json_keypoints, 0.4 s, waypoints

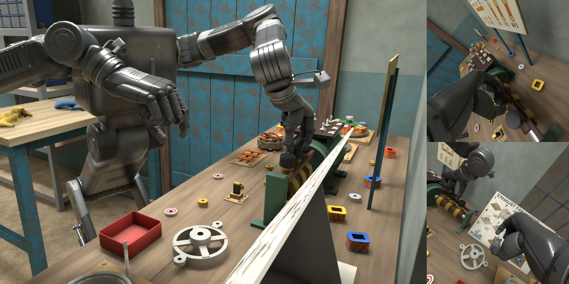R 514 -153 239, 19 28 -94, 82 48 31, 15, tips 15 26 124, 15 68 125, 6 43 74, -10 41 66, -21 39 60. L 561 154 163, 0 0 -100, 13 -99 0, 34, tips 14 -22 124, 24 -70 125, 6 -71 126, -9 -42 56, -22 -42 51. Camera 1002 -451 414, -74 60 -32, 63 78 1
{"right": {"points": [491.7, -187.7, 352.3, 499.4, -161.9, 234.1, 528.3, -145.1, 244.9], "thumb": [15.0, 25.7, 124.1], "index": [15.5, 68.4, 125.2], "middle": [6.5, 43.2, 74.5], "ring": [-9.9, 40.5, 66.2], "little": [-21.3, 39.1, 60.0]}, "left": {"points": [560.9, 153.5, 282.8, 564.2, 127.1, 162.8, 557.1, 180.4, 162.9], "thumb": [13.7, -21.7, 124.5], "index": [23.7, -70.3, 125.5], "middle": [5.5, -70.5, 125.5], "ring": [-9.3, -41.9, 56.0], "little": [-21.8, -41.6, 51.0]}}

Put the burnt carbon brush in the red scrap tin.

{"right": {"points": [491.1, -187.2, 352.7, 498.8, -161.7, 234.3, 527.8, -144.7, 245.2], "thumb": [15.6, 25.3, 124.6], "index": [15.4, 68.7, 125.2], "middle": [6.4, 43.2, 74.5], "ring": [-9.9, 40.6, 66.3], "little": [-21.1, 39.1, 60.0]}, "left": {"points": [560.9, 154.2, 283.8, 539.1, 135.5, 164.0, 581.0, 173.0, 163.7], "thumb": [14.7, -21.1, 124.5], "index": [23.8, -71.6, 125.5], "middle": [5.5, -72.8, 125.6], "ring": [-10.3, -40.5, 63.4], "little": [-20.9, -38.9, 55.1]}}
